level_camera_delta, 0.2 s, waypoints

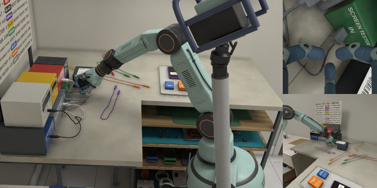R -258 790 1355, -67 74 8, -27 -34 90, 21, tips 0 -18 133, 15 9 133, -17 10 133. Base. Camera 1683, 3 51 86, 100 -6 0

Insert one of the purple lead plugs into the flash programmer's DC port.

R521489501494513494499t500500500i500500500m501500500 B500500500
